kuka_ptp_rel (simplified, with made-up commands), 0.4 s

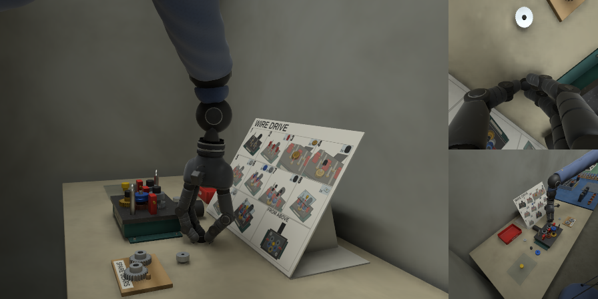R joints 114 49 -125 117 -68 10 22, 656 -299 22, -5 5 -100, -68 73 7, 6, tips 0 -15 175, 15 14 178, -15 12 178. Torso joints 604. Camera 341 -1029 323, 44 89 -14, 90 -44 3

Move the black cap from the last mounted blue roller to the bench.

GRIP(16.4)
SET_thumb({thumb_x 0.0, thumb_y -12.4, thumb_z 3.1})
SET_index({index_x 0.0, index_y 11.9, index_z 1.9})
SET_middle({middle_x 0.0, middle_y 12.4, middle_z 1.6})
